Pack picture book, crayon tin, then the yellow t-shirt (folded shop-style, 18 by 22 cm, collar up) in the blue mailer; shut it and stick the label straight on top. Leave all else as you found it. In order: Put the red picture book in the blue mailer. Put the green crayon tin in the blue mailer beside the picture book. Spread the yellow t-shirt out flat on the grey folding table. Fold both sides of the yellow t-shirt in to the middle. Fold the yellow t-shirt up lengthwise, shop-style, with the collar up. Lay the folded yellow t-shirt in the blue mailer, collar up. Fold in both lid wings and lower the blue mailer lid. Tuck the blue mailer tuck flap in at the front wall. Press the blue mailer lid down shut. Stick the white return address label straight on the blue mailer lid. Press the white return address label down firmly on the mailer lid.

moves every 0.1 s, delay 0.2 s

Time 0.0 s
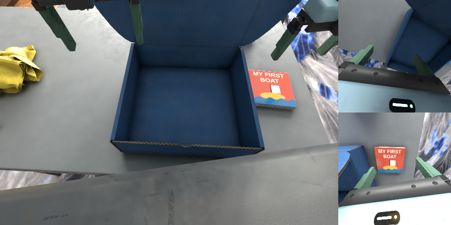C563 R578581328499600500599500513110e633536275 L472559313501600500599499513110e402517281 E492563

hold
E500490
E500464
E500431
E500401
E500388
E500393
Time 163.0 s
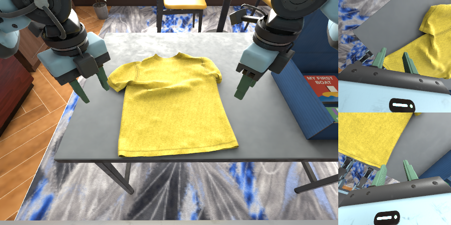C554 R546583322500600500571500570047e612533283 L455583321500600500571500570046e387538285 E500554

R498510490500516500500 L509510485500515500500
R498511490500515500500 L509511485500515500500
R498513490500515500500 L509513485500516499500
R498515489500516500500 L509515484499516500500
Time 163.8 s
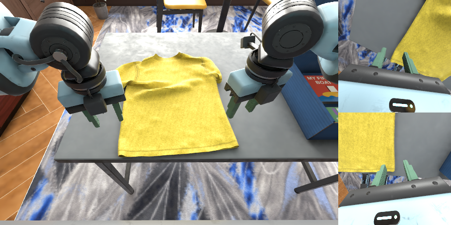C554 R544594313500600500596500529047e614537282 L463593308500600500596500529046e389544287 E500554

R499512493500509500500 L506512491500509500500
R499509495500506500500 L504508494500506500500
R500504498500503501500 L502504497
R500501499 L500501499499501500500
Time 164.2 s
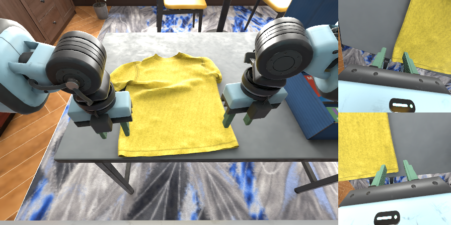C554 R543600309500600500599500512047e615539282 L467600303500600500599500511046e391547288 E500554

R500500500500500500500 L500500500
hold
hold
R500503500 L500503500
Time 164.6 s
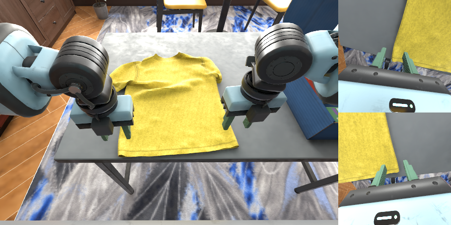C554 R543601308500600500600500509047e615540282 L467601302500600500600500509046e391548288 E500554

R500506500 L500506500e500500500
R501510499 L500509500e500501500
R501513499 L500511500
R501514499 L500512500
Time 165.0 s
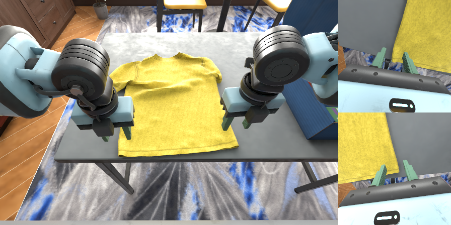C554 R543602308500600500600500509047e615541282 L467602302499600499600501509046e391548288 E500554

R500512500 L500511500
R500510500 L500509500
R500507499 L500506500
R501503500 L500503500
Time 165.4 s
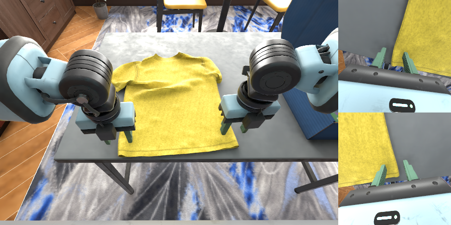C554 R543608308500600500600500509047e615543282 L467607302499600499600501509046e391550288 E500554

hold
hold
L500501500500500500500
hold
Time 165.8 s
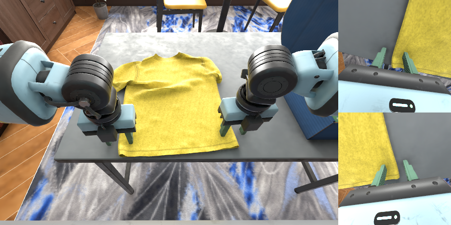C554 R543610308500600500600500509047e615544282 L467608302500600500600500509046e391551288 E500554

R500501500
R500503500
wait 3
R500502500500500500489 L500501500500500500490
hold
hold
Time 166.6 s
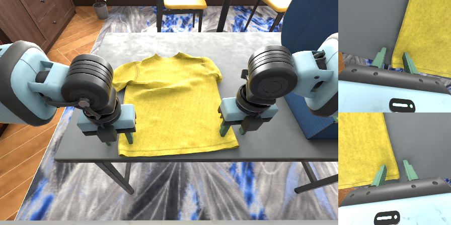C554 R543610308500600500600500509047e615545282 L467608302500600500600500509046e391551288 E500554

hold
R500502500500500499488 L500501500500500500488
hold
R501502500 L499501500
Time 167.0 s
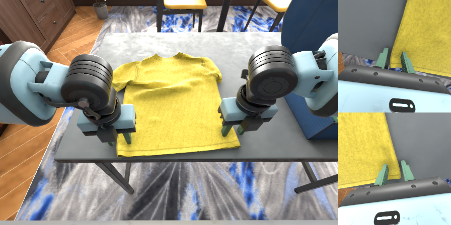C554 R543610308499600500600501509030e616545282 L467608302500600500600500509030e391551288 E500554

hold
hold
L499501500500500501497
R501502500500501500490 L499501500500500501490
R501502500500501500490 L499501500500500501490
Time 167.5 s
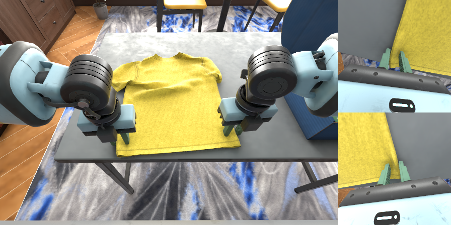C554 R543610308500600500600500509024e615545282 L467608302501600500600499509022e391551288 E500554

R501502500500500499490
hold
hold
hold
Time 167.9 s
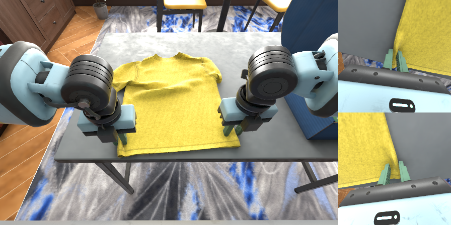C554 R543610308500600501600500509024e616545282 L467608302500600500600500509012e391551288 E500554

R501502500499500500497
hold
R501502500500500499500
hold
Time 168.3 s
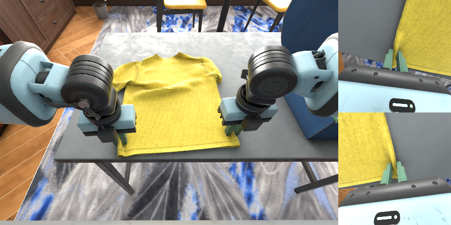C554 R543610308499600500600501509012e615545282 L467608302500600500600500509012e391551288 E500554

R501502500500500499494 L499501500499500500494
R501502500500500500494 L499501500499500500494
L499501500500500501495
hold
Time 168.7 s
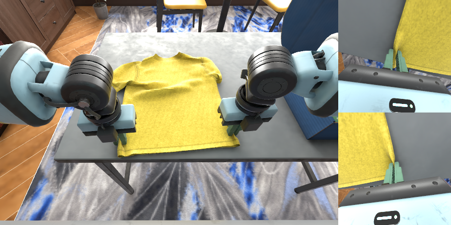C554 R543610308500600500600500509003e615545282 L467608302501600500600499508004e391551288 E500554

hold
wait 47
R500499498 L499499500
R500497497500501499500 L498497499
R499497495500502499500e499494501 L498496497500501500500
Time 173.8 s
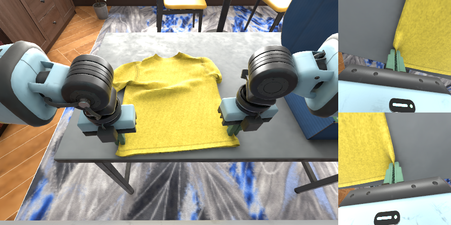C554 R543610308499600500600501509003e616545282 L467608302500600500600500508003e391551288 E500554

R498497493500502500500 L498496496500502500500
R497498492500502500500 L497498495500502500500
R497499490 L497499494500502500500
R497500489500501500500 L496500494
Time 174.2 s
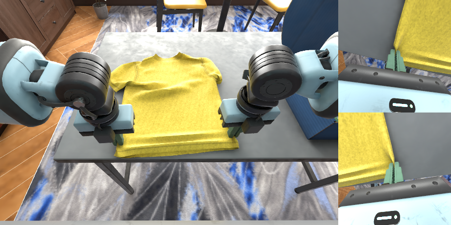C554 R543608305500600500600500506003e616543282 L467606300500600500600500507003e390550287 E500554

R497500489500502500500 L496500493500501500500
R497500489 L496500492500502500500
R497500488500502500500 L496500492
R496501487 L495500492499502501500
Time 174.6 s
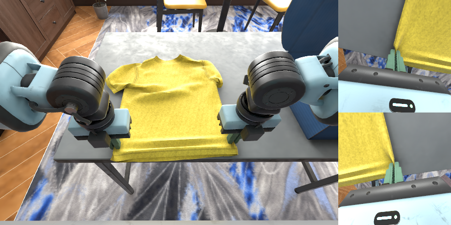C554 R541608300500600500600500504003e615543282 L465606297500600500600499504003e388550286 E500554

R496501487500502499500 L495500491
R496500488 L495500492500502500500
R497500489500501500500 L495500492
R498500491 L496500494500501500500
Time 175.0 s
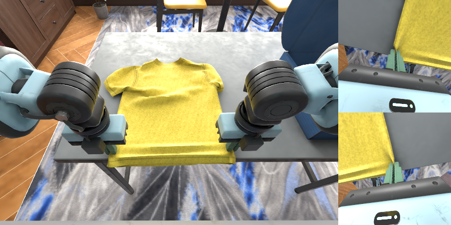C554 R539608295500600500600500501003e615543282 L463606294500600500600500502003e386550285 E500554

R499500494 L498500496
R499500497 L499500498
hold
hold
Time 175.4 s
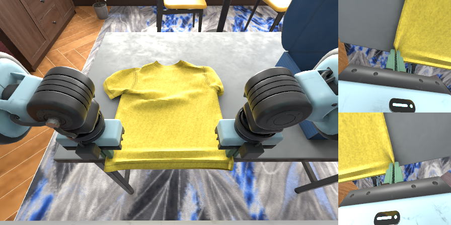C554 R538608292500600501600500501003e614544283 L462606292500600500600500500003e384551283 E500554

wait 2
R499500500 L501501500
R499501500500501500523 L501501500500500500523
R501501500 L499501500
R503499501500500500529 L497499500500500500521
R504491501 L497492500e497492498
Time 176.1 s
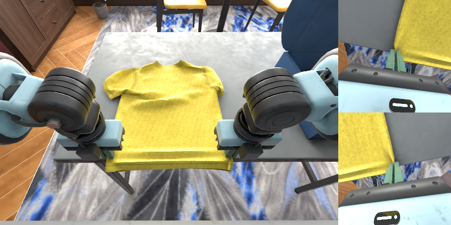C554 R538608291500600500600500500003e614544283 L462607291500600500600500500011e385551283 E500554

R503482502500500500507 L497484502500500500506
R502479502 L497481502
R502479502499500500506 L497481502500500500506
R502479503e500486498 L498482502
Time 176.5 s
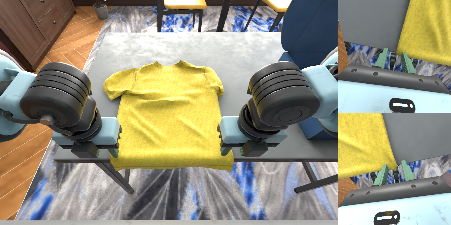C554 R539605292500600501600500500038e615542282 L461604292500600500600500500038e384548283 E500554

R502481503 L498483502
R501488501 L499489501
R501496500
hold
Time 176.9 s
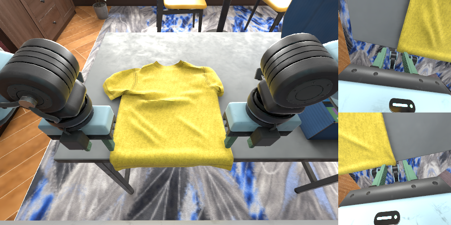C554 R540596293500600500600500500044e616537281 L460596293500600500600500500044e383544282 E500554

hold
hold
hold
hold
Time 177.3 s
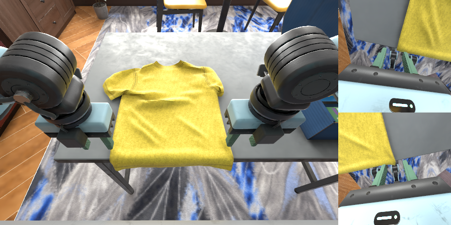C554 R540595293500600500600500500044e616536281 L460594293500600500600500500044e383544282 E500554

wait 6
R502498508 L508498501
R504496517 L517496503
R506495525 L527495504
R507494531 L534494504500500501503e532493522
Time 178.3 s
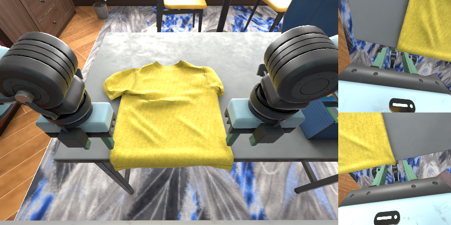C554 R540595294500600500600500500044e616536281 L460594293500600500600500500044e384544283 E500554

R507495536 L539494504e539492523
R506495539501500500503 L541495504e542496521
R505496540 L543497504e540496518
R504497539 L542499504
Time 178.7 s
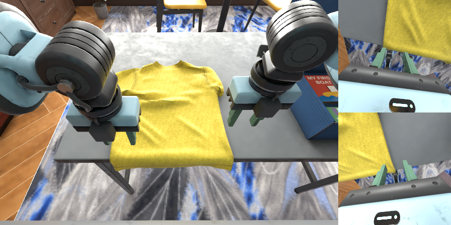C554 R543592307500600500600500500044e616536281 L475592294499600500600501500047e398541292 E500554

R503499538500500500500 L542500503
R502499538 L542500502
R501499538 L542501502
R500500538e481497512 L542504501
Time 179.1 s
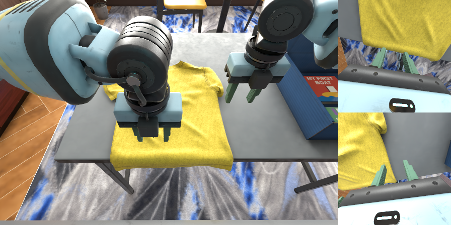C554 R545592325500600500600500500047e611537285 L494592296499600499600501500047e417541299 E500554

R499504537 L541507501
R497507537 L541509501
R496511537 L542511501501500499500
R495514536 L541512501
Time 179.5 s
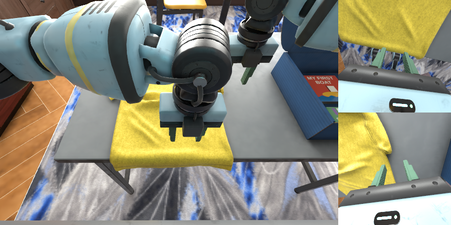C554 R546592341500600500600500500047e603536290 L512593296499600499600501500047e435541301 E500554

R495515533 L536512501
R494515528500500500500 L531512501
R495512521 L524510500
R496508515 L517507500
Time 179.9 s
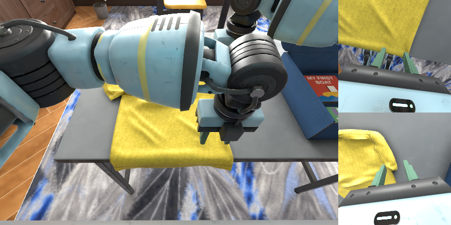C554 R544597357500600500600500500047e591540296 L529598296499600500600501500047e452544300 E500554

R498504507 L508503500
hold
R500500500 L500500500
hold
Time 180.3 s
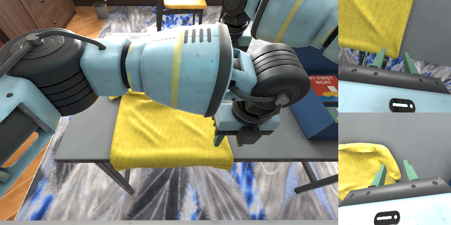C554 R543601364500600499600500500047e583543298 L537601296500600500600500500047e460546298 E500554

L500501500
R499503500 L501503500
R499506500 L501506500
R499510500 L502509499
R499512499 L503511499
